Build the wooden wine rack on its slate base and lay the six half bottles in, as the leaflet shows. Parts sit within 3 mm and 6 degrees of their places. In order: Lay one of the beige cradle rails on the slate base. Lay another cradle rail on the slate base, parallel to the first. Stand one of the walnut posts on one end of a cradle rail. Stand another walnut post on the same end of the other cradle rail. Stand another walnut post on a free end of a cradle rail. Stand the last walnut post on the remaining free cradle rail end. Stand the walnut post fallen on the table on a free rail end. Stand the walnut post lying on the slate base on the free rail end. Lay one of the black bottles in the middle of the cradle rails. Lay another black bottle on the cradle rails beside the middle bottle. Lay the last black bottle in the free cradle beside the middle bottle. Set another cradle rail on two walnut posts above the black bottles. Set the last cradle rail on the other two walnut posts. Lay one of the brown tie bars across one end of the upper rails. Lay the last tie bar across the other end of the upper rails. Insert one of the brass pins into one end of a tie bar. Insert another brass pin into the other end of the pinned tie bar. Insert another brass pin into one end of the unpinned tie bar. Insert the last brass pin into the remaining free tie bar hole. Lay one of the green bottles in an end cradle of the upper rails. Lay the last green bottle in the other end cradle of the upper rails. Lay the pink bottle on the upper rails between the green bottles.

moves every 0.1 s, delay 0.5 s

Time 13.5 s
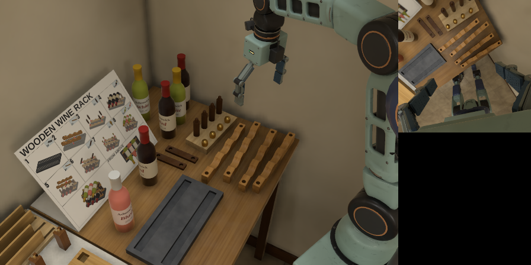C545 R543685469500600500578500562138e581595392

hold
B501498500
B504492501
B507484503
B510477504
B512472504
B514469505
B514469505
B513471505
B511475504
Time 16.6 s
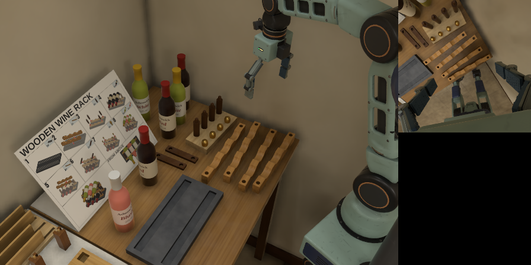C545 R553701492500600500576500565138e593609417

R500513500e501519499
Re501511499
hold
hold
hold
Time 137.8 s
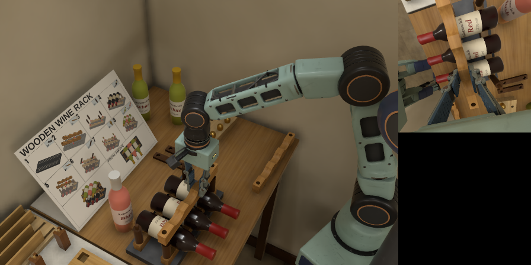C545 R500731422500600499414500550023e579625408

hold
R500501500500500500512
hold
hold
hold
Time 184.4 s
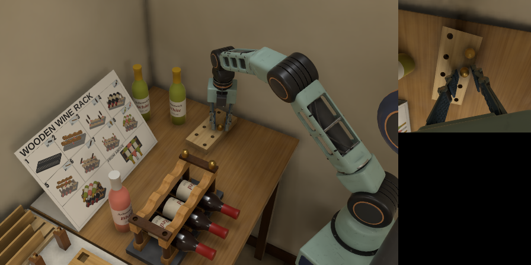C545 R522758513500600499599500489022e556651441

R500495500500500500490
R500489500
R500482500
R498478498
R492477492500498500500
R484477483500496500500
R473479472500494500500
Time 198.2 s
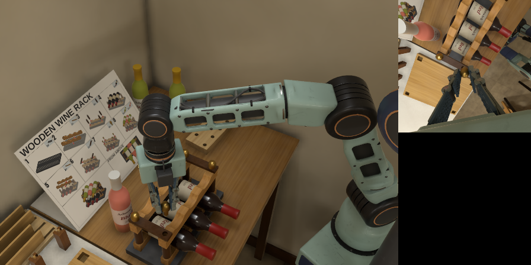C545 R481709388500600501597500525022e567629388

hold
R501501501
R502503501
R502504501501500500500
R501505501
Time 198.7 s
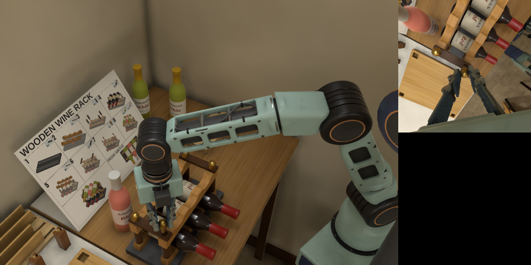C545 R480717386500600500597500526022e566630388

R500508500
R500510500
R500511500
R500510500
R500509500
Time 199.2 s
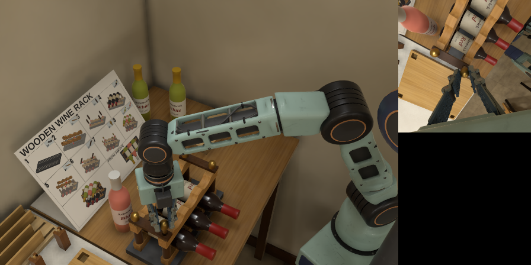C545 R480719386500600501597500526022e566630388

R500507500
R500505500
R500503500
hold
hold
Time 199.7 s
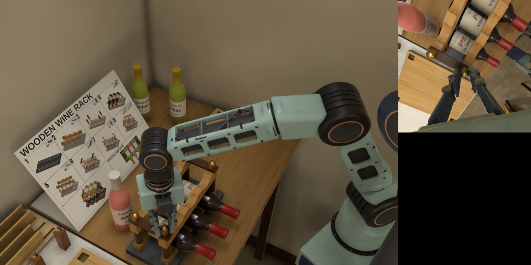C545 R480724386500600501597500526022e565631387

R500502500500500500540
R500502500500500500540
R500501500500500500540
R500499500500500500540
R500499500500500500533
hold
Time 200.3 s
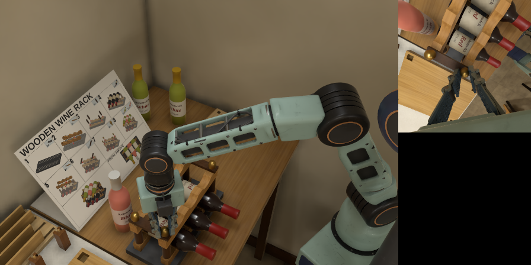C545 R480725386500600501597500526022e565631387

hold
hold
R500497500
R500492500
R500485502501499500500
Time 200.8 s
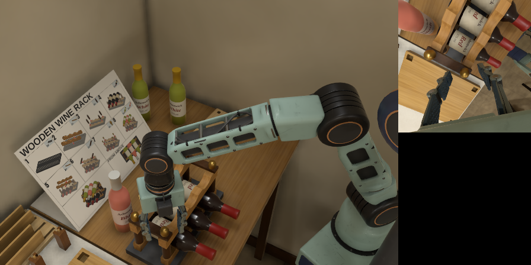C545 R480726386500600501597500526080e565631387

R500481505501497500500
R500482514503493499500
R499487527506488498500
R497493537508483496500
R497498544510479494500
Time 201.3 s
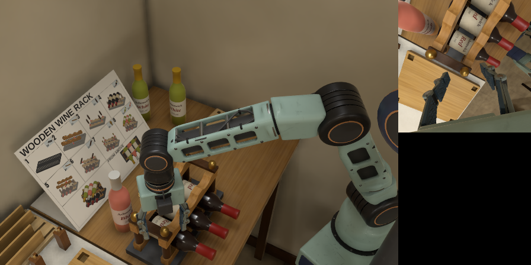C545 R480722387500600501597500526080e566630387

R497501546510477493500
R498501544510477493500
R498501543510476492500
R498501541510476490500
R497501540510477489500
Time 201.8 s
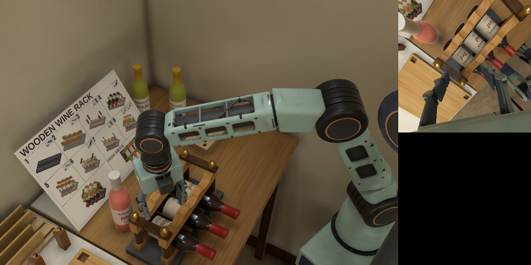C545 R479716402504599513586490550080e564631390

R497502538510477488500
R498501538510477487500
R498501536509478486500
R498501536508478485500
R498501536507479485500
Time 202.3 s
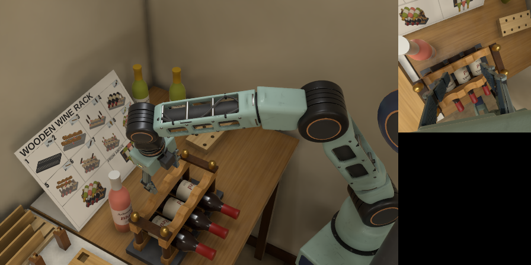C545 R478717426509594533553467578080e557635393

R498501536507479483500e488510502
R498501535507480482500
R497502535507480481500
R498502536507481481500
R498502536506482481500
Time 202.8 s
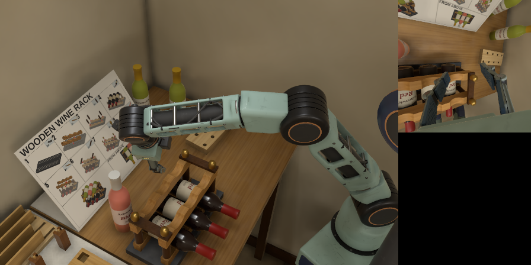C545 R477718446515584552505446584080e551640396

R499504536506482480500
R499506536505483479500
R499508536505484478500
R499510537505484478500
R500513538505485478500
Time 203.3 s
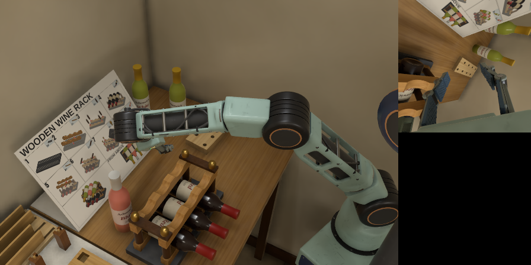C545 R475718466521570568455445570080e544646399

R501517537504486478500
R501521537504487478500
R502524534504489479500
R502525527503491483500
R502521519502493488500
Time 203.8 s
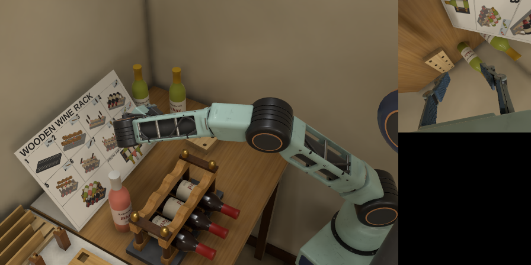C545 R475724487523554581418467546080e537655405

R502515511502495492500
R502509506501498496500
hold
R500500500500500500500
hold
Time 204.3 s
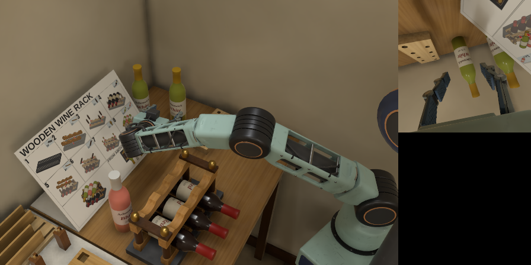C545 R476736503524541588404497528080e530666410

R500500500
R501501503
R503502507
R505505514
R508508524
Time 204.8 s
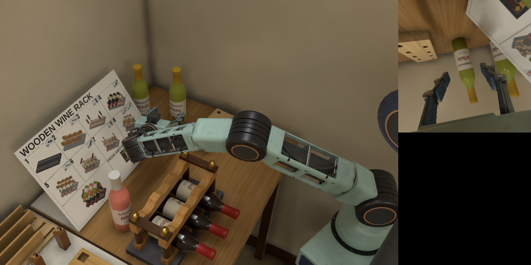C545 R476738504524539589403500526080e529668410

R509512531
R511513535
R509512532
R507510525
R505507518
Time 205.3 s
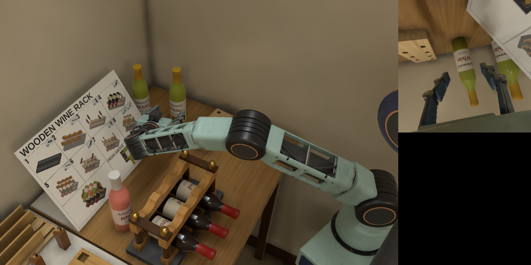C545 R478741511524539589403500526080e529670414

R503505511
R502502506
hold
R500500500
hold
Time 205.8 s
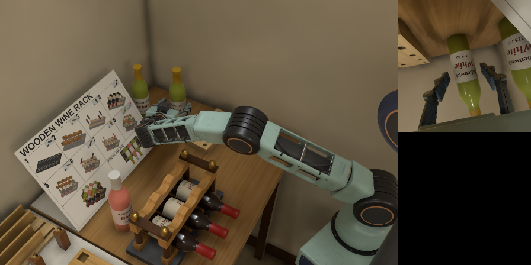C545 R483747526524539589403500526080e529675422

hold
R500500500500500500466
hold
hold
hold
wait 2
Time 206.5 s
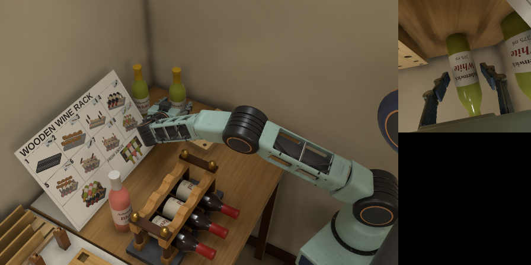C545 R483747528524539589403500526080e529675423

R500497500
R500493500
R500483500
R500471500501500500500
R500464499
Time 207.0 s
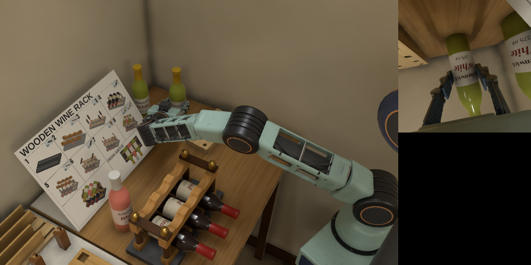C545 R483747528524539589403500526057e529675423

R500464499
R500470499
R500480500
R500489500
hold
